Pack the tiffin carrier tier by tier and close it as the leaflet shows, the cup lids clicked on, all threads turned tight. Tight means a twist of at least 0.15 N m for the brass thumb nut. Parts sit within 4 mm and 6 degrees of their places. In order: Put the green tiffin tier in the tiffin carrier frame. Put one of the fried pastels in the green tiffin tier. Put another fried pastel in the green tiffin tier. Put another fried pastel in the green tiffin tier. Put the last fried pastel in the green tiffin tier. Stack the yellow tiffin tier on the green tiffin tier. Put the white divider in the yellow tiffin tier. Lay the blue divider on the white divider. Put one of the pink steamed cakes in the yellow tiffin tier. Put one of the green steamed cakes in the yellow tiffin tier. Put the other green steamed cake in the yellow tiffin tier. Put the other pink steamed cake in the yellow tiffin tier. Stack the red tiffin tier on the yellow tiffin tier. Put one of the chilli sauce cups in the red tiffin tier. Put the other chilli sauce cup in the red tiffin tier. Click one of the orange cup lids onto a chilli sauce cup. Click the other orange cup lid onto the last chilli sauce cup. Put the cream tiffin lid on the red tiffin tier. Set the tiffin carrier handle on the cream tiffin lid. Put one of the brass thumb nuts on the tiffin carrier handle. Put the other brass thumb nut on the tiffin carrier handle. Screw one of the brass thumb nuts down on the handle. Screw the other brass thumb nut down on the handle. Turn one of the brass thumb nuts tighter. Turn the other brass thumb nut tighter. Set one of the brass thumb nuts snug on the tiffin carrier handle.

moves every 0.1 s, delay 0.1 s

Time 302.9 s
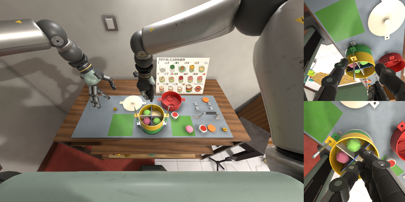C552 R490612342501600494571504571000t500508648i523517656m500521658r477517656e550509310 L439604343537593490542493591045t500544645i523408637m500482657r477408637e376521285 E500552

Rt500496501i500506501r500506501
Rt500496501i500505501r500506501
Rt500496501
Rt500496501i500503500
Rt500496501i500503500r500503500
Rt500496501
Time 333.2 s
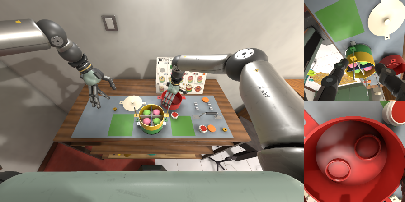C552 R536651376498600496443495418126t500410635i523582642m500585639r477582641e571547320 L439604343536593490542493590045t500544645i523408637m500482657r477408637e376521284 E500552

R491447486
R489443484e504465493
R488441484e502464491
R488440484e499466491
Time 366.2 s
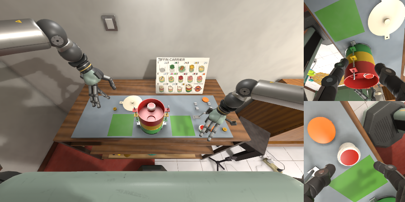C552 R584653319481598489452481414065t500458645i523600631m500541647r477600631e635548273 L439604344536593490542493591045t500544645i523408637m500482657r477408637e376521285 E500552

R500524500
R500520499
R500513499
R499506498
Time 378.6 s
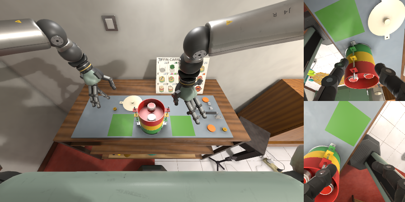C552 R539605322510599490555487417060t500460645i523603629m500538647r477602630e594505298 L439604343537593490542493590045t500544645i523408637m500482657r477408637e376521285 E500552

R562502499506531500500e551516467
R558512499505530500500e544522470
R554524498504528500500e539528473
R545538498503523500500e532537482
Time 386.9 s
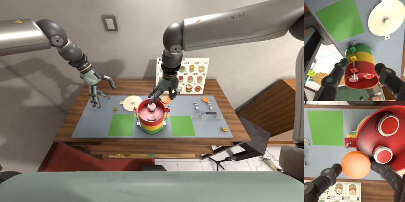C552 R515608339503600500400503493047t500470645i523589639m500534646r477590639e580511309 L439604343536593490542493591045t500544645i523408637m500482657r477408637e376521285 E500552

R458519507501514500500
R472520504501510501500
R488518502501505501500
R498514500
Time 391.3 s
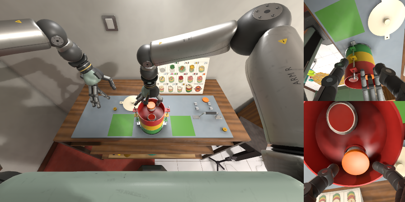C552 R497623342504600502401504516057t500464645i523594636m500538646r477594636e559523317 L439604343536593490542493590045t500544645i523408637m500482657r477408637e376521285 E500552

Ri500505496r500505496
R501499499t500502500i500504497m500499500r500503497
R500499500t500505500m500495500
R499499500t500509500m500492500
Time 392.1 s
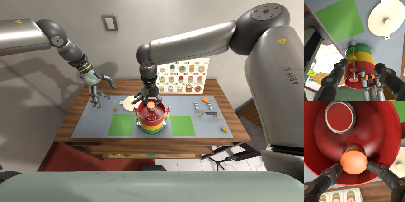C552 R497623342504600502401504516037t500472645i523603629m500527646r477602629e558523317 L439604343537593490542493590045t500544645i523408637m500482657r477408637e376521285 E500552

Rt500501500i500499500m500499500r500501500
Rt500505500i500501499m500496500
Rm500496500
Rt500502499i500501500m500496499r500498502
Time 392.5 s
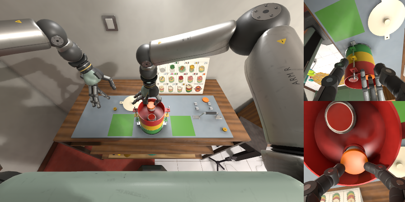C552 R497623342504600502401504516031t500475645i523602630m500524646r477604628e558523317 L439604343536593490542493591045t500544645i523408637m500482657r477408637e376521285 E500552

Rt500501500m500500501r500499501
Rm500501500
Rt500503499i500499501m500496499r500499501
Rt500500501i500501499m500499500r500500499
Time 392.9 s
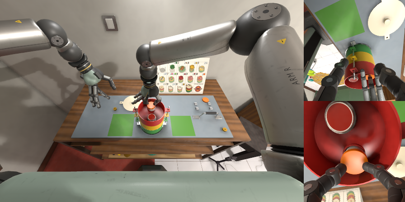C552 R497623342504600502401504516026t500478645i523602630m500522646r477602629e558523317 L439604343537593490542493591045t500544645i523408637m500482657r477408637e376521285 E500552

Rt500502499i500501499m500496499r500499500
R501502499t500507498i500498501m500490497r500498502
R501505499t500500501i500501499m500500501r500502498
R501506499t500498501i500503497r500503497
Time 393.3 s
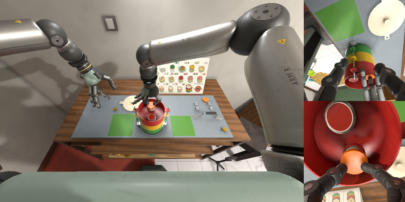C552 R497623342504600502401504516019t500480644i523601631m500517645r477599633e558523317 L439604343537593490542493591045t500544645i523408637m500482657r477408637e376521285 E500552

R501506499i500503498m500506502r500504496
R502508498i500504496m500507502
R502509498t500496502i500503498m500508503
R502509499t500495502m500510504
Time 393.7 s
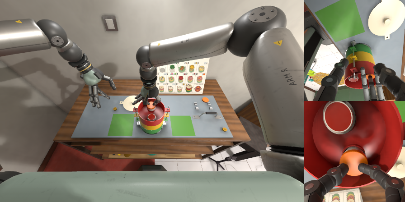C552 R497624343504600502401504516015t500481644i523601631m500514644r477598633e558524318 L439604344537593490542493590045t500544645i523408637m500482657r477408637e376521285 E500552

R501510499m500511504
Rt500494502m500512504
Rt500493503m500513505
Rm500514505
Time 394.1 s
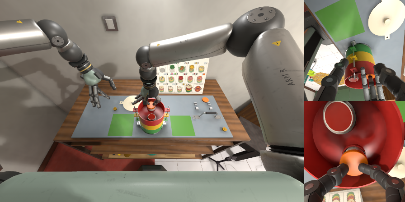C552 R497625343505600502401504516015t500481644i523602630m500514644r477598633e557524318 L439604344536593490542493590045t500544645i523408637m500482657r477408637e376521286 E500552

Rt500492503m500516505
R501500500500500500500m500517505
R501501499t500491503m500519505
R501502498m500516504
R502495497t500497501
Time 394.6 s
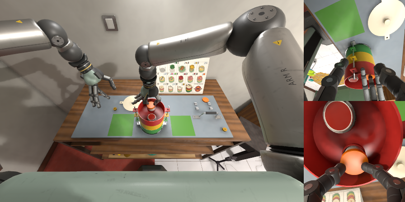C552 R497624343505600502401505516026t500476646i523602630m500519646r477598633e557524317 L439604344536593490542493591045t500544645i523408637m500482657r477408637e376521285 E500552

R501486498m500514504
R501477498t500502500m500502501
R501473498t500504499m500491498e499479492
R502478498t500505498m500488497e497479492
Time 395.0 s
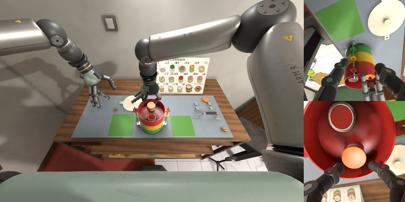C552 R497617342505600502401504516040t500474647i523602630m500531650r477598633e559521316 L439604343537593490542493591045t500544645i523408637m500482657r477408637e376521284 E500552

R501486499e496486494
R501494499
hold
hold
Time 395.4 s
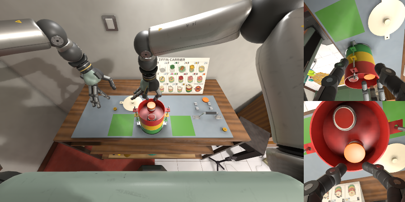C552 R497612342505600502401504516025t500478645i523602630m500521647r477598633e558514313 L439604343537593490542493591045t500544645i523408637m500482657r477408637e376521285 E500552

hold
R507499501500498500500t500498500m500501499
R514499503500495500500t500495500m500505499
R526500508500491501500t500491500m500508500
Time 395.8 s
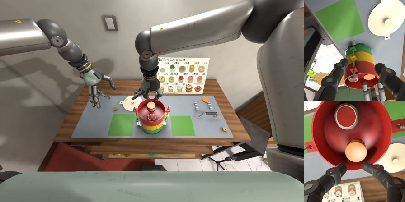C552 R499612343505600502401505514026t500478645i523602630m500521646r477598633e559514313 L439604343537593490542493591045t500544645i523408637m500482657r477408637e376521285 E500552

R537500512500487501500t500489500m500511500
R547500516499483500500t500488500m500512500e530495494
R554500518499480500500t500489500m500511500e531494492
R557500519499480501500t500492500e533496490
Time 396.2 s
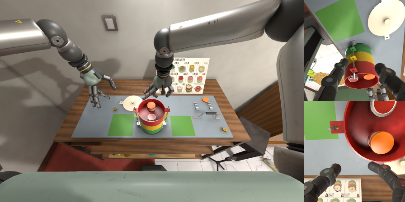C552 R515612349504600502400504492049t500466645i523602630m500533646r477598633e570513311 L439604343537593490542493591045t500544645i523408637m500482657r477408637e376521285 E500552

R557500519500480501500
R556500520500479500500e531506493
R557499520500479500500e530510494
R557500520500479500500e528513495
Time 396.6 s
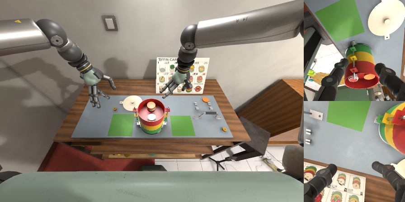C552 R540612358503600502408503462060t500461645i523602630m500538646r477598633e585512307 L439604343537593490542493590045t500544645i523408637m500482657r477408637e376521285 E500552

R557500520500479500500
R557500519500479500500e519510495
R555502519500479500500e515512497
R554510519500480500500e513519501
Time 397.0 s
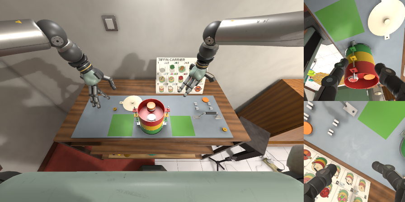C552 R564613367501600501424502435060t500460645i523602630m500538646r477598633e597516304 L439604343536593490542493591045t500544645i523408637m500482657r477408637e376521285 E500552

R552520519501481499500e510524504
R546532516501483499500e508531507
R539540514501485500500e505538510
R537545512501486500500e501539511
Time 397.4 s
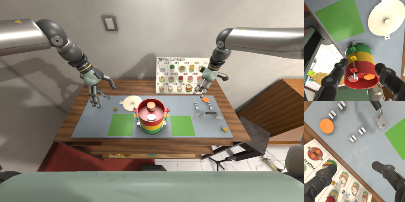C552 R586624375501600501444502417060t500460645i523602630m500538646r477598633e602526305 L439604343536593490542493591045t500544645i523408637m500482657r477408637e376521285 E500552

R536545512501487500500e495540512
R535545512501487500500e492544512
R534545511501487500500e486546513
R531541509501488499500e479541513
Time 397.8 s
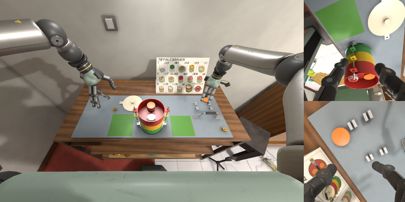C552 R601644381500600501461501408060t500460645i523602630m500538646r477598633e602544309 L439604343536593490542493591045t500544645i523408637m500482657r477408637e376521284 E500552

R526534508501490499500e473538514
R517522506501493500500e475529511
R510512503500496500500e479520508
R504503500e486511505
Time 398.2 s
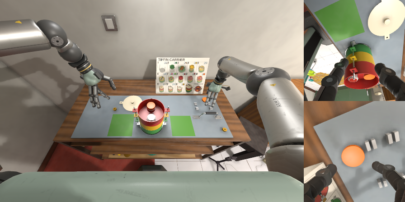C552 R611657385500600501474501404060t500460645i523602630m500538646r477598633e593559313 L439604343536593490542493591045t500544645i523408637m500482657r477408637e376521284 E500552

R501500498e493505502
Re496502501
hold
R499499498
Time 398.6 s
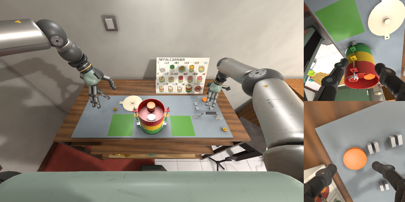C552 R612658385500600501474501403060t500460645i523602630m500538646r477598633e591561314 L439604343536593490542493591045t500544645i523408637m500482657r477408637e376521284 E500552

R498501498
R497503497
R497504497501499499500
R498505497
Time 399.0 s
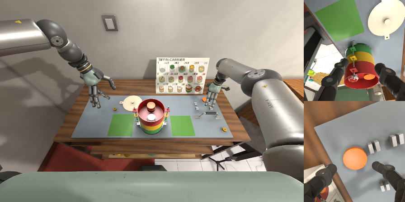C552 R612659385500600502474502403060t500460645i523602630m500538646r477598633e591561314 L439604343536593490542493591045t500544645i523408637m500482657r477408637e376521284 E500552

R499505497500500500500
R499505497
R499504497
R499504497
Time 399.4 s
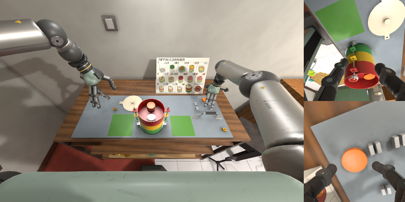C552 R611662385501600502475502403060t500460645i523602630m500538646r477598633e590563314 L439604343536593490542493591045t500544645i523408637m500482657r477408637e376521284 E500552

R499504497
R499504497
R499504497
R499505497
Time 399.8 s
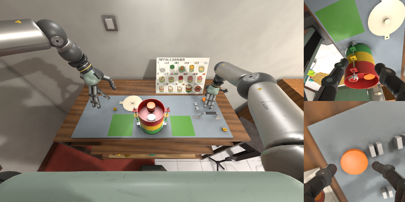C552 R611664385501600502475502403060t500460645i523602630m500538646r477598633e589564314 L439604343536593490542493590045t500544645i523408637m500482657r477408637e376521284 E500552

R499505497
R500504498
R500504498
R499504497
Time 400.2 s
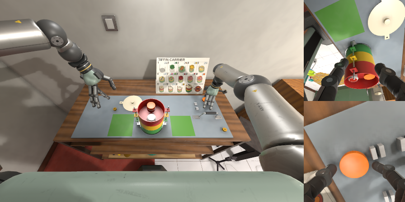C552 R611667385501600502475502403060t500460645i523602630m500538646r477598633e588567314 L439604343536593490542493591045t500544645i523408637m500482657r477408637e376521284 E500552

hold
R500498497
Rm500501501
hold
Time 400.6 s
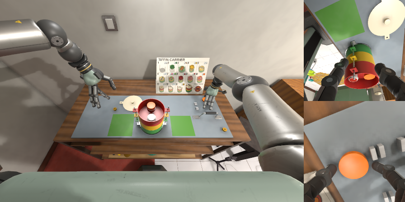C552 R611667385501600502475502403060t500460645i523602630m500538646r477598633e587568315 L439604343536593490542493591045t500544645i523408637m500482657r477408637e376521285 E500552

hold
R499499497
hold
R500499497t500503500m500497500
R500499497t500505500m500495500
hold
Rt500505500m500495500
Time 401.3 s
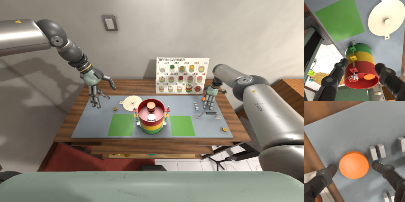C552 R611667385501600502475502403057t500462645i523602630m500537647r477598633e587568314 L439604343536593490542493591045t500544645i523408637m500482657r477408637e376521284 E500552

Rt500505500m500495500
Rt500505500m500495500
Rt500505500m500495500
Rt500502499i500500499m500495499r500503497
Rt500503499i500498502m500493498r500501499
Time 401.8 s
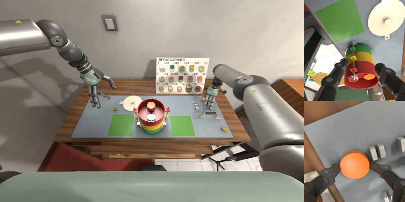C552 R611667385501600502475502403048t500467645i523602630m500533647r477598633e587568314 L439604343536593490542493591045t500544645i523408637m500482657r477408637e376521285 E500552

Rt500504499i500496503m500492498r500499501
Ri500497502m500493499r500499501
Ri500497502m500494499
Ri500495504r500499500
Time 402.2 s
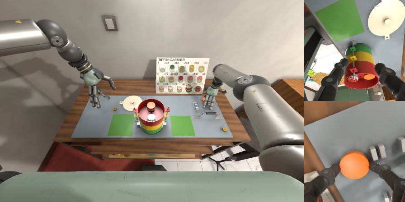C552 R611667385501600502475502403047t500467645i523597634m500532646r477596635e587568314 L439604343536593490542493591045t500544645i523408637m500482657r477408637e376521284 E500552

Ri500494504
hold
Ri500497502r500495503
R500498497i500497502
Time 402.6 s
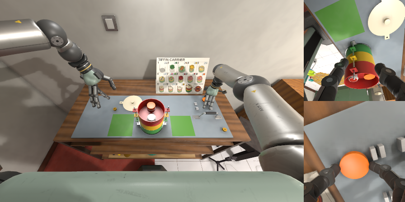C552 R611667385501600502475502403047t500467645i523592637m500532646r477595635e587568314 L439604343536593490542493590045t500544645i523408637m500482657r477408637e376521284 E500552

R500494497
R500489497
R499486497
R499486497
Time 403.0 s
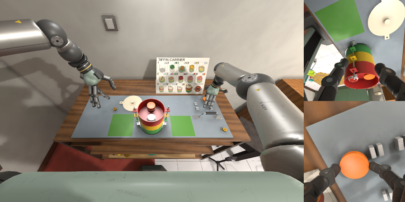C552 R611664385501600502475502403047t500467645i523590639m500532646r477590638e589565314 L439604343536593490542493591045t500544645i523408637m500482657r477408637e376521284 E500552

R499491497
hold
Rt500503500m500496500r500499501
Rt500500501i500513490m500501501r500512491
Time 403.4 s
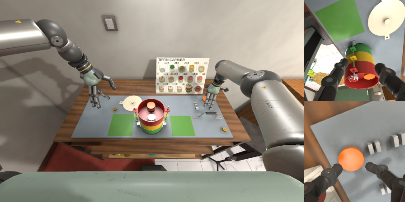C552 R611661385501600502475502403038t500471644i523590639m500526645r477590638e591562314 L439604343536593490542493591045t500544645i523408637m500482657r477408637e376521284 E500552

Rt500503501m500498501
Rt500504501m500497501
Rt500505500m500496500
Rt500505500m500495500
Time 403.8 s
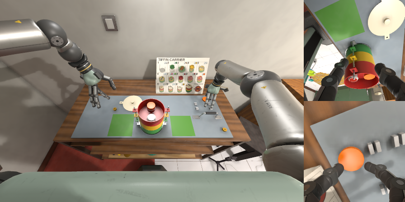C552 R611661385501600502475502403033t500473645i523602630m500524647r477601630e591562314 L439604343536593490542493590045t500544645i523408637m500482657r477408637e376521284 E500552

Rt500506500m500495500r500501499
Rt500506500m500495500
Rt500505500m500495500
Rt500506500m500495500
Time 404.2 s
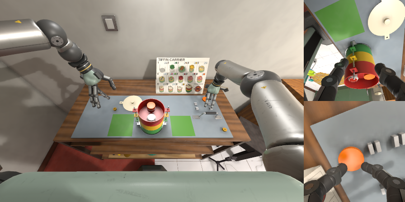C552 R611661385501600502475502403022t500479645i523603629m500518647r477602629e591562314 L439604343536593490542493591045t500544645i523408637m500482657r477408637e376521284 E500552

Rt500505500m500495500
Rt500505500m500495500
Rt500505500m500495500
Rt500505500m500495500
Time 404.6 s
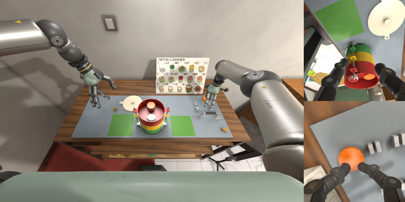C552 R611661385501600502475502403011t500485645i523603629m500513647r477602629e591562314 L439604343536593490542493591045t500544645i523408637m500482657r477408637e376521284 E500552

Rt500505500m500495500
Rt500505500m500495500
R500499498500502500500t500496500m500505500
R501500499500504500500t500491500m500510500
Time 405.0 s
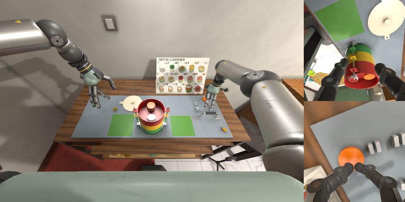C552 R611661385501600502475502403000t500490645i523603629m500508647r477602629e591562314 L439604343536593490542493591045t500544645i523408637m500482657r477408637e376521284 E500552

R501500500500506500500t500487500m500513500
R501500500500507500500t500487500m500513500
R500500499500506500500t500487500m500512500
Rt500487500m500512500
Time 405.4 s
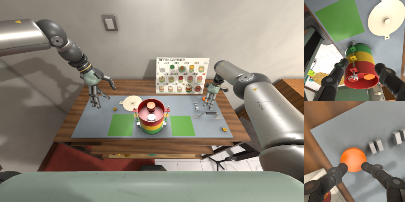C552 R612662386501600501466502406026t500478645i523603629m500521647r477602629e587565315 L439604343536593490542493591045t500544645i523408637m500482657r477408637e376521284 E500552

Rt500487500m500512500
R500499497t500487500m500512500
R500501497
R499505497
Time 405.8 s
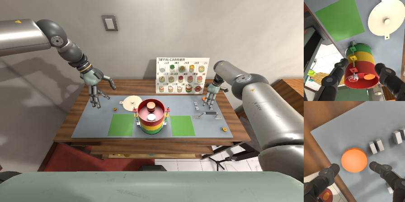C552 R612662387501600502465502406054t500464645i523603629m500535647r477602629e586566315 L439604343536593490542493590045t500544645i523408637m500482657r477408637e376521284 E500552

R499508496
R499509496
R500507497
R500506497
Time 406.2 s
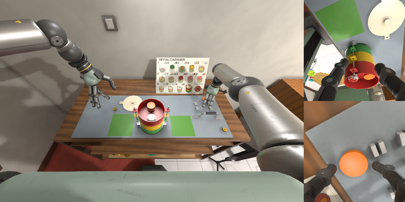C552 R612666386501600501465502406061t500460645i523603629m500538647r477602629e584569315 L439604343536593490542493591045t500544645i523408637m500482657r477408637e376521284 E500552

R499503497
R499501497
hold
hold
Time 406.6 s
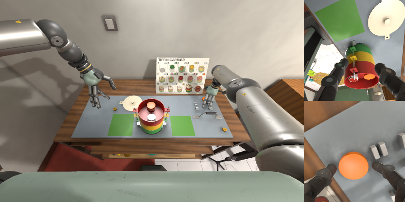C552 R612667387501600501465502406061t500460645i523603629m500538646r477602629e583571315 L439604343536593490542493591045t500544645i523408637m500482657r477408637e376521285 E500552

R500501497500500500500
R500501497499500500500m500501501
Rm500502501
hold
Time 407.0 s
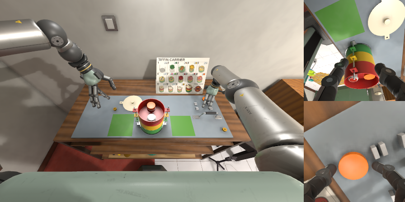C552 R612667387501600500465500406060t500460645i523603629m500538647r477602629e583572315 L439604343536593490542493591045t500544645i523408637m500482657r477408637e376521285 E500552

hold
Rt500502499m500499500
R499501497t500505500m500495500
hold
Rt500505500
Rt500505500m500495500
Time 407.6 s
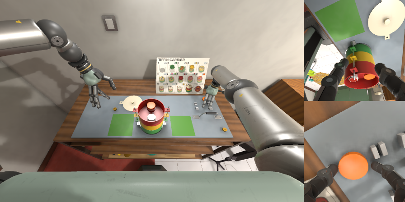C552 R612667387501600500465500406055t500463645i523603629m500536647r477602629e582572315 L439604343536593490542493590045t500544645i523408637m500482657r477408637e376521285 E500552

Rt500505500m500495500
Rt500505500
Rt500505500m500495500
Rt500502500m500497500
Rt500504499i500496504m500493499r500497503
Ri500494505r500496504
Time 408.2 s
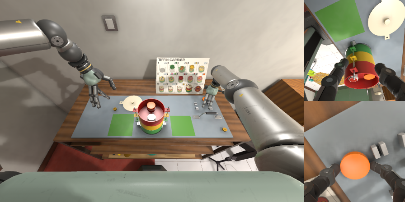C552 R612667387501600500465501406049t500467645i523603629m500534647r477602629e582572315 L439604343536593490542493591045t500544645i523408637m500482657r477408637e376521285 E500552

Rt500504499i500494505r500494505
Ri500495504m500493499r500494505
Ri500494504r500494505
Rr500494504
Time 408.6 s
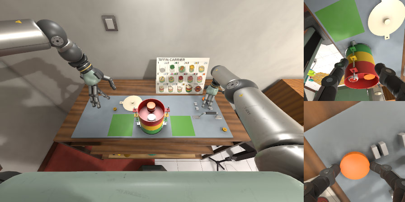C552 R612667387501600500465501406048t500467645i523597634m500533646r477597634e582572315 L439604343536593490542493591045t500544645i523408637m500482657r477408637e376521285 E500552

Ri500495503r500496502
Ri500496503r500499501
R500500496r500497502
R500495496
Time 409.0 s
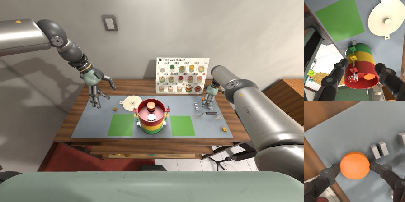C552 R612667387501600500465501406048t500467645i523590639m500533646r477593637e582572315 L439604343536593490542493590045t500544645i523408637m500482657r477408637e376521285 E500552

R500490497r500499500
R500486497r500499500e500494501
R499486496
R499491496
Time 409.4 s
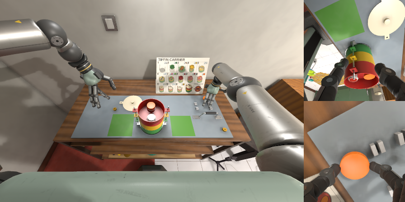C552 R612663386501600500465500406048t500467645i523589640m500532646r477589639e583570315 L439604343536593490542493590045t500544645i523408637m500482657r477408637e376521284 E500552

hold
hold
hold
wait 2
R497498495
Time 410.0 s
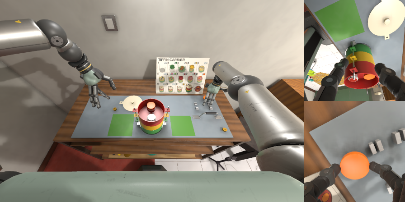C552 R612662386501600500465500406048t500467645i523589640m500532646r477589639e583568315 L439604343536593490542493591045t500544645i523408637m500482657r477408637e376521284 E500552

hold
R498498496
hold
hold
